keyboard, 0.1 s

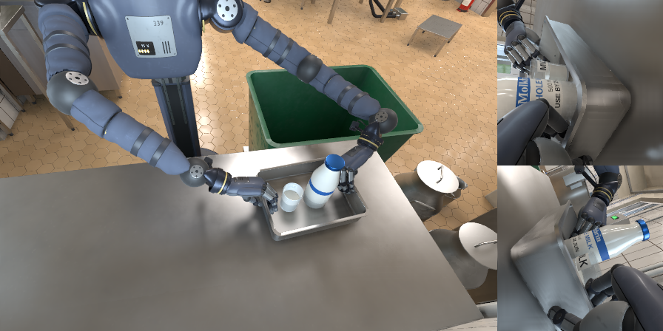R 82 615 308, 49 78 -40, 87 -37 33, 2, tips 45 41 120, 21 56 122, 4 59 121, -13 61 120, -28 75 109. L 339 625 390, 15 81 -56, 97 0 25, 0, tips 15 -39 124, 17 -51 124, 4 -52 125, -12 -51 121, -28 -51 109. Camera 651, 5 80 59, 100 -6 0

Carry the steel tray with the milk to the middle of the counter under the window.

R> x2
